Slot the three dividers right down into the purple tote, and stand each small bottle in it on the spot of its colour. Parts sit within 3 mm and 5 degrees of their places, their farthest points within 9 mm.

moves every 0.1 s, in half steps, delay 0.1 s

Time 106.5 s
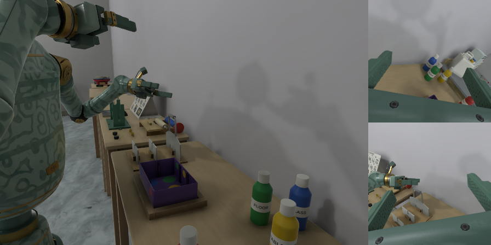C515 R457483399545507589588478458110e435529298 L484528480589507455462459417110e375561523

hold
B501499505
B504498517
R500500500 L500500500 B509496533
B513494548
B516492560
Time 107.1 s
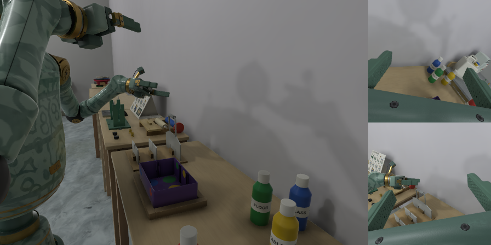C515 R462483407535507594592478468110e447529302 L479528491593507465471459414110e368561521

B517491568
B518491570
B517492567
B516493560
B513494549
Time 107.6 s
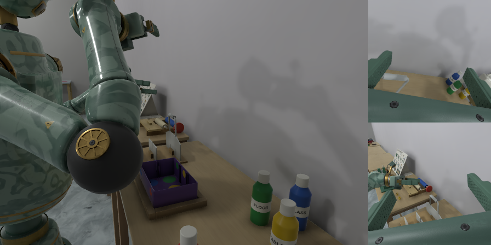C515 R468483424513507599597478489110e479529321 L466528510599507487491459409110e349561514

B509495535
B505497519
hold
hold
hold
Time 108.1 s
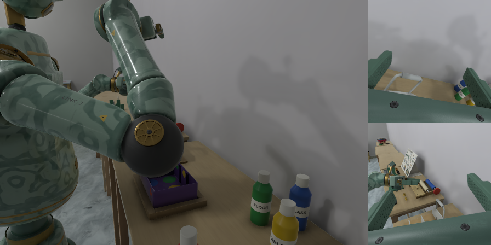C515 R469483430506507600597478495110e488529328 L462528515600507494497459409110e344561511

hold
R502502499500500500460 L500500498500500500460
R516510494497504503460 L499504496503504503460
R536520486494510507460 L496510491509510506460
R561534478489518512479 L495520486514516510460
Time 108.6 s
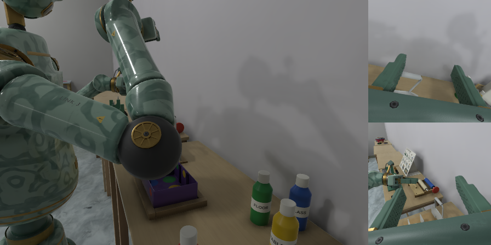C515 R473485428509509599598480493068e486530325 L461529514599510490495461408052e343559513

R580548470486524515500 L495526480517520513500
R589554466484526517500 L493528478519524513500
R594556464483528518500 L491530477519526513500
R596558464483528518500 L491532477521526516500
R594558464483528518500 L491534477521526516500
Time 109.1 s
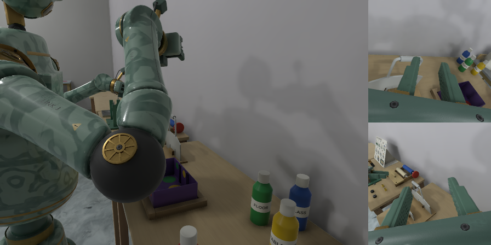C515 R496500420529527592596493471056e481530313 L459537509593525473479476405030e340548520

R594558462483528518500 L491532479521526516500
R594558462481528518500 L491532479521526516500
R594558462481528518500 L491532479521526516500
R592558461483528518500 L491532479521526516500
R592558461483528518500 L491532479521524516500
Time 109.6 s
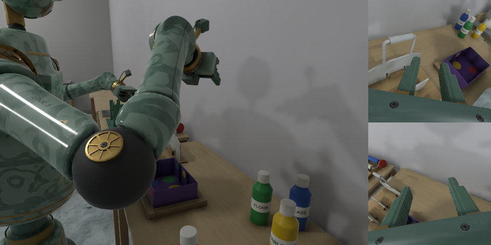C515 R522516409544547577586503449056e479529309 L457546503580544459459490409030e342537528

R592556461481528518500 L489532479521526516500
R590556461481528518500 L489532479521526516500
R590556461483530518500 L490532481521526516500
R590556461483530518500 L490532481521526516500
R590556461482528516500 L488532483521526516500
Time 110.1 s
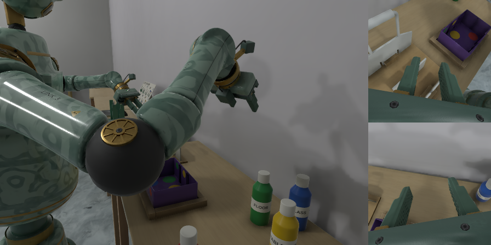C515 R546531399551566555569507428056e483526314 L455555498561564453439500421030e349522535

R588554462482528516500 L487532484521526516500
R586554462483528518500 L488532483519526515500
R588554462483528518500 L488532483521526516500
R585552464482528516500 L487530484521524516500
R579550466482526514500e526470570 L487528484521524514500
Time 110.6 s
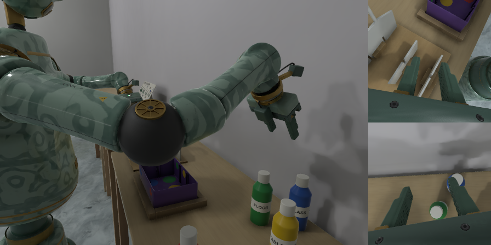C515 R570547388549582530547504412056e489522328 L451564494540580455422503437030e360528537

R570548468484522513500e523470574 L487530484521526514500
R542538480492514508500 L489530485521526516500
R518532494495506503500 L489528485521526516500
R504518499 L489528487521524514500
R500504500 L488528489517520513500
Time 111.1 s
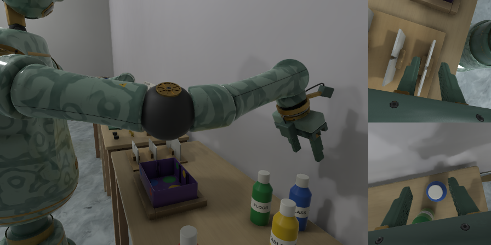C515 R581557383546587518537500407056e492519339 L449572490518592465409502458030e372533536

L493530494511512507500
L497530497
L498520500
L498506500500500500500
hold
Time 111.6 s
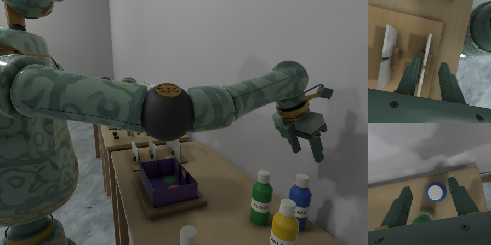C515 R580557384546587518537500407056e492519339 L448578490513594468407501463030e375535535

hold
L502516500
L503532503501498502500
L505544503
L505550503
L501552502500498500500
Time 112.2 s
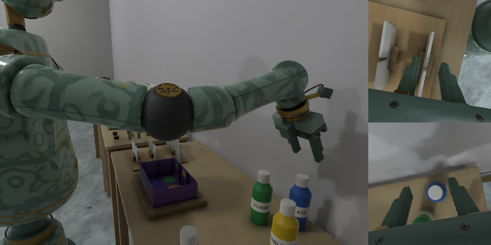C515 R581557384546587518537500407056e492519339 L449585490512594469407500462030e375538534

L500548502
L500540500
L500530500
L498516500
hold
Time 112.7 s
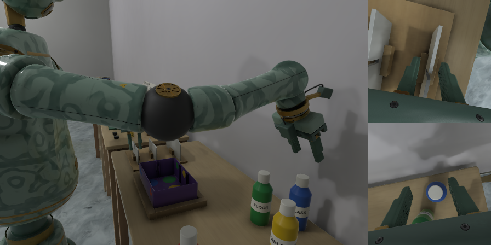C515 R581557384546587518537500407056e492519339 L449597491512594469408499462030e374542532

hold
L500498500500500500470
hold
hold
hold
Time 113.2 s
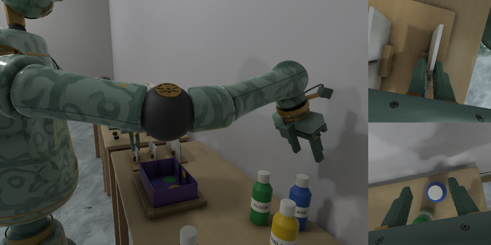C515 R581557384546587518537500407056e492519339 L449597491512594469408499462004e374542532

hold
hold
L498480500
L499460498
L507442487502492500500
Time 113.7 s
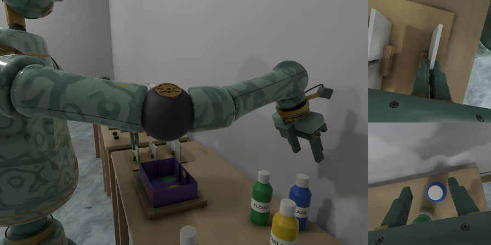C515 R581557384546587518537500407056e492519339 L449593490513594469408500461004e375540533

L515440475501484502500e523500498
L524452461500474502500
L531466448500466500500
L533474440502464500500
L535476441501464502500
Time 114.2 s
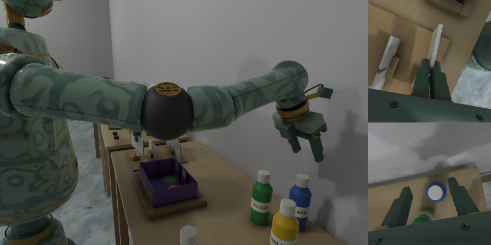C515 R580557384546587518537500407056e492519339 L456581479519595474420499440004e385543530

L535476441500464502500
L533476440500464500500
L533476440502462500500e574496475
L533476440501462502500e580478477
L533480442500464502500e579472474
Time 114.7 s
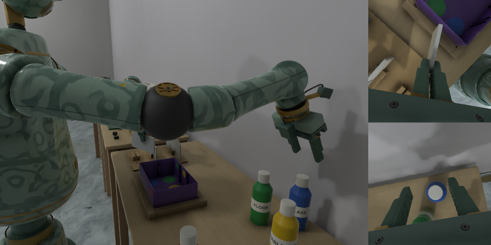C515 R580557384546587518537500407056e492519339 L465575463525595483446499416004e405544523

L533484440500464502500e578470468
L533488440500462502500e578468462
L535490441501462502500e575466457
L536494439501464502500e572466450
L536496439500464502500e569464445
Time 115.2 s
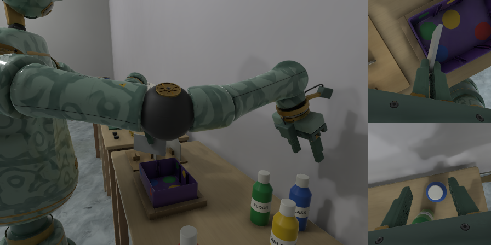C515 R581557384546587518537500407056e492519339 L476573447527596493477499403004e425535512

L533498440500464502500e564464442
L533498440501464502500e559464436
L534496438502462500500e556460432
L534496438500462500500e550460430
L533498440500464502500e543462426
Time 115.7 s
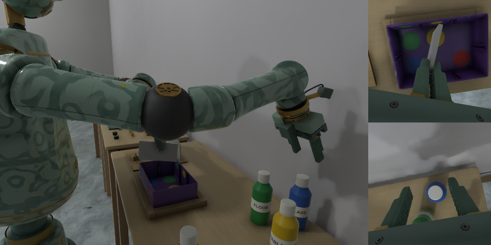C515 R580557383546587518537500407056e492519339 L485572431527596504512500401004e441525494

L534498445501464502500e538462423
L534504455502468500500e527472433
L531512468500472500500e517484447
L518522484500484500500e508492469
L507526496500494500500e503496488
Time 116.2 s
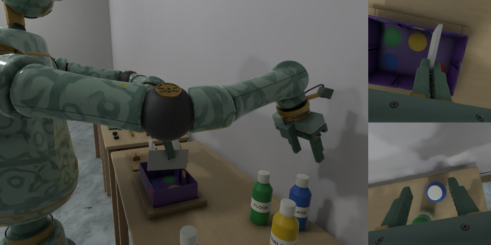C515 R581557383546587518537500407056e492519339 L494575421524596512538502408004e448518478

L500518500
L498506501
hold
hold
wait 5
L496486499500500498500
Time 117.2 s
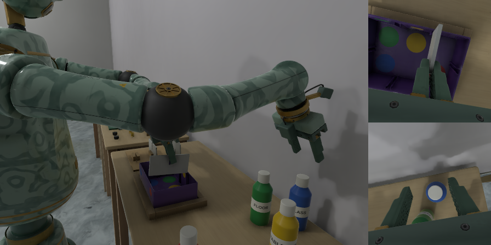C515 R581557383546587518537500407056e492519339 L494577421524596511538502408004e448519478

L494478499499498496500e503476505
L497488497e504476501
L499504498e503488497
L499506498e500500498
hold
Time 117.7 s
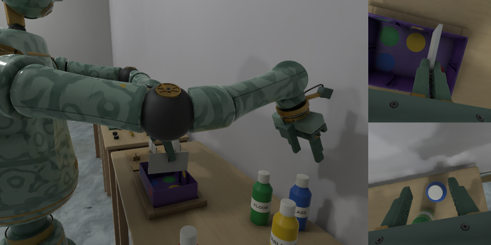C515 R581557384546587518537500407056e492519339 L494576420525596511539500408004e448515478

hold
L500504502
L500510502
L500514500
L500514500
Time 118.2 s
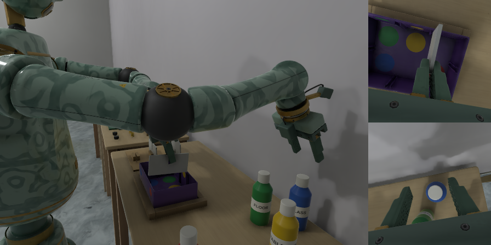C515 R581557383546587518537500407056e492519339 L494577421525596511539500408004e448516478

L504512501
L507508504500500498500
L505510503
L500514500
L496518499501500496500
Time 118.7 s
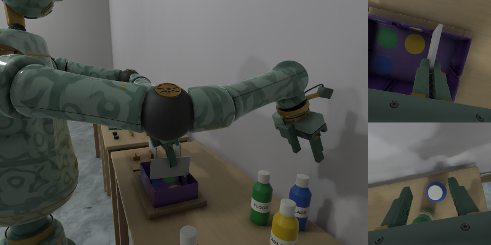C515 R580557383546587518537500407056e492519339 L495581421527596512539500408004e448518478

L494520499502500492500e500502498
L494528499504500493500e501496494
L494536499504500493500e502496490
L494546499e500506490
L496554499e499522489
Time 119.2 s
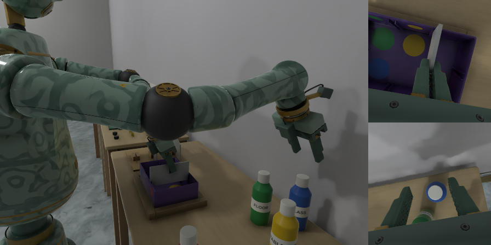C515 R580557383546587518537500407056e492519339 L494587421533593514539500408004e448518476

L498552500
L500542500
L500534500
L500528500
L500526500
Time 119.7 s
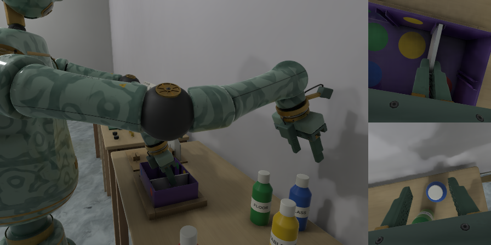C515 R580557384546587518537500407056e492519339 L494597421533593514539500408004e448524475

L501532502
hold
L501534502
hold
hold
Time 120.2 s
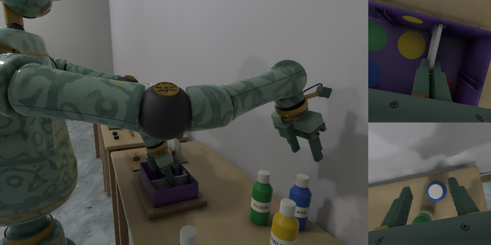C515 R580557384546587518537500407056e492519339 L494597421533593514539500408004e447524474

L500518502
L500506502500500500518
L498502501
hold
hold
L500494500
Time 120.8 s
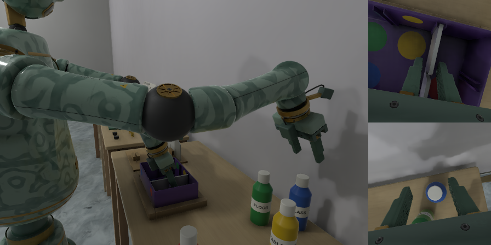C515 R580557383546587518537500407056e492519339 L494598421533593514539500408022e448524475

L500480500
L498460500
L493436502500504500500
L491426512501508502500
L485446533500520502500
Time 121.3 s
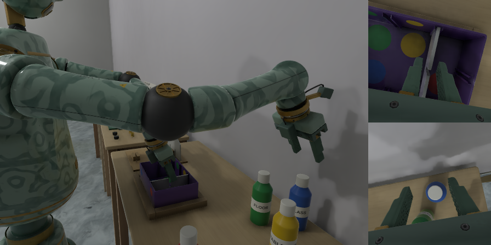C515 R581557383546587518537500407056e492519339 L493587421533593513537500407022e448515478

L483478553500530500500
L480492565500536500500
L477494566500538502500
L476496562500538502500
L476496564500538500500
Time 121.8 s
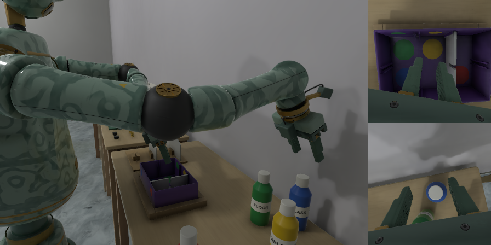C515 R581557384546587518537500407056e492519339 L488582436535594503508500400022e441511500

L478496565500538500500
L478496565500538500500
L478494565500538500500
L478494565501538502508
L478496565501538502500
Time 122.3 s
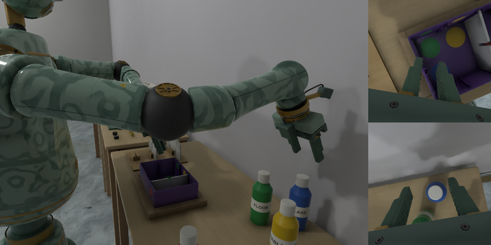C515 R581557384546587518537500407056e492519339 L482580453533594491473500404022e427508518

L478496565500538500500
L478494563500538500500
L478494565500538500500
L478494565500538502500
L477496566500538502500
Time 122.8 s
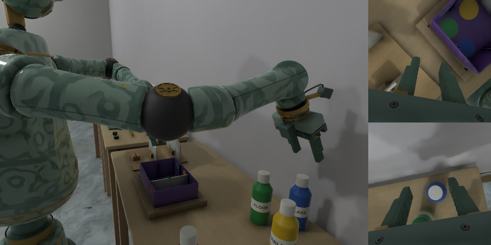C515 R581557384546587518537500407056e492519339 L476579471528594480441500419030e411506530

L477494566500538500500
L478494565500538500500e456486520
L478496565500540500500
L480494565502540500500
L481496561501536502500
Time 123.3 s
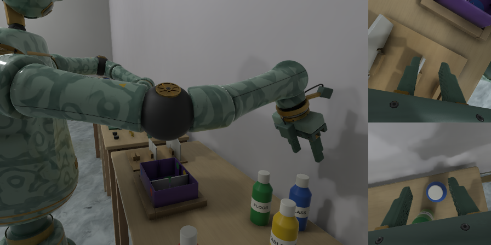C515 R580557383546587518537500407056e492519339 L470578489519594472417500445030e399503536

L485500554500532502500
L491514535500520500500
L497524514
L498520501
hold
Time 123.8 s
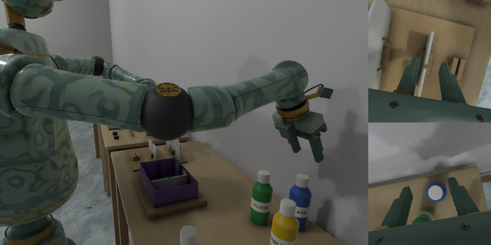C515 R580557384546587518537500407056e492519339 L467581498512594469408499461030e396505537

hold
L500498500
L500500500
L502512499
L502526499500500498500
L502536500
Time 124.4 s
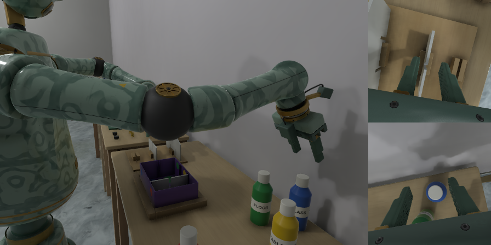C515 R580557384546587518537500407056e492519339 L468583498513594469408500461030e397506536

L502540500
L500542500
L500538500
L500532500
L500524500
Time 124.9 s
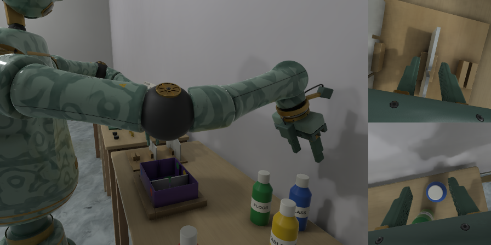C515 R581557384546587518537500407056e492519339 L468594499513594470408500461030e400511535

L500512500
hold
hold
L498498500500500500470
hold
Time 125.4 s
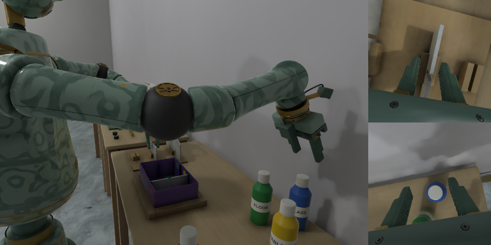C515 R581557384546587518537500407056e492519339 L468596499513594470408500461028e400512535

L498500500
hold
hold
hold
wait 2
L500480500
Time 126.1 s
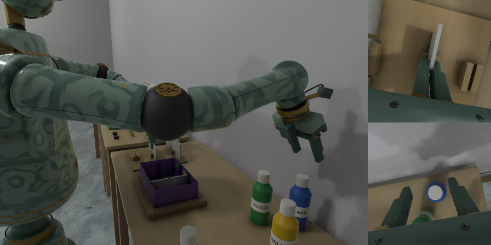C515 R580557384546587518537500407056e492519339 L468596499513594470408500461004e400512535

L500460498
L503444488500492500500
L504442476500484500500
L509454463500474500500e504474499
L512472453502466500500
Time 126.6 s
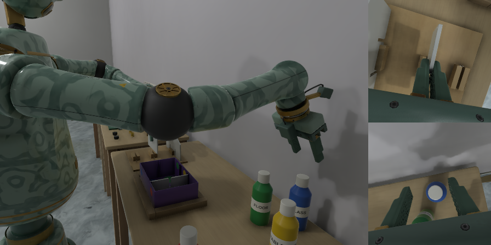C515 R580557384546587518537500407056e492519339 L469584494517594471413500451004e399506536

L513482448501464502500
L513484448500462502500
L513484448500462500500
L513484450502464500500
L513482450501464502500
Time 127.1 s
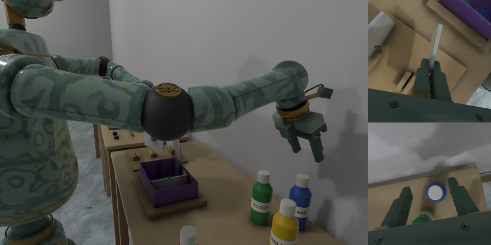C515 R580557384546587518537500407056e492519339 L473580480524595479434500424004e406504533

L513482448500462502500
L513486450500462500500
L511488449500462502500
L513488448500462502500
L513488448501464502500
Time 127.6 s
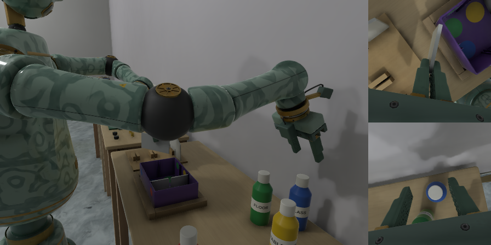C515 R580557384546587518537500407056e492519339 L477576466528595488465499407004e418503526

L513490448502464500500
L513490450502462500500e550492455
L513492448500462502500e552492447
L513492448500464502500
L513490450500464500500
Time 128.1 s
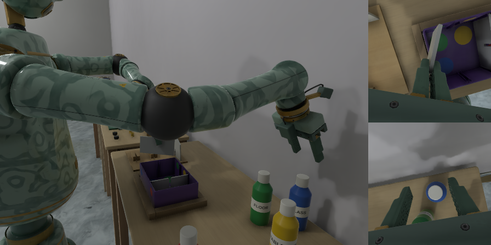C515 R581557383546587518537500407056e492519339 L481574452529596499498500400004e432502513

L513490450502462500500
L513492450501462502500
L513492450500464502500
L513494456500468502500
L513500466502472500500
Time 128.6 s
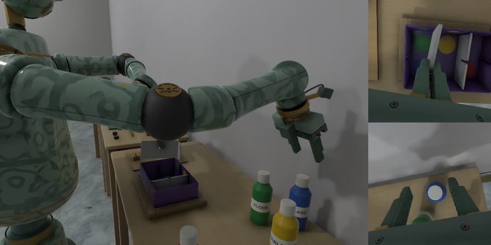C515 R581557383546587518537500407056e492519339 L485572439526596509532500405004e442502497

L507514481500484500500
L501524494
L498518500
L498506500500500500500
L498500500
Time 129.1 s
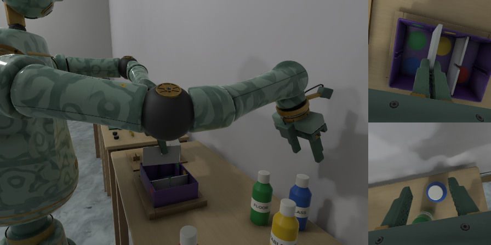C515 R581557384546587518537500407056e492519339 L486576436525596511539500408004e444505493

hold
hold
L504502501500498500500
L508506502
L506512501
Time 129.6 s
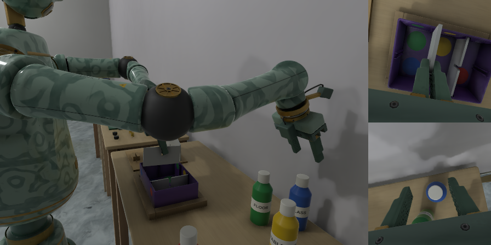C515 R581557383546587518537500407056e492519339 L487577437525596511540500408004e444505493

L502514500
L503512503
L507508504
L506510501
L500512500500500498500
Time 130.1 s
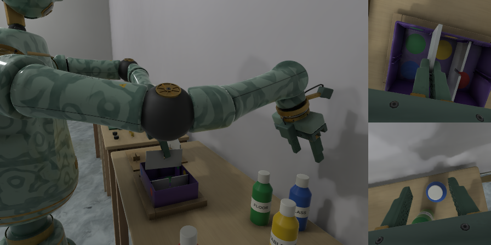C515 R580557383546587518537500407056e492519339 L489580437525596511540501408004e444507493

L498518500501500494500
L496524499502500492500
L494530499502500492500
L497536497502500492500
L497548497
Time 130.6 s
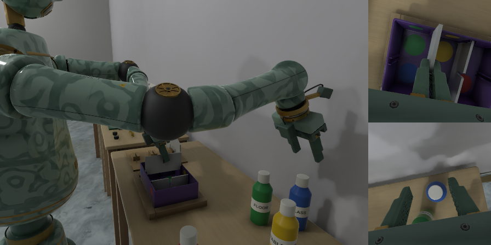C515 R580557384546587518537500407056e492519339 L488585437532594514539500408004e445510492

L499558498
L500554500
L500544500
L500536500
L502530500
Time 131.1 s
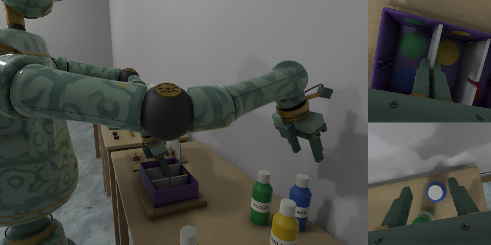C515 R580557384546587518537500407056e492519339 L488596437532594514539500408004e444518490

L502528500
L502528500
L502530500
hold
hold
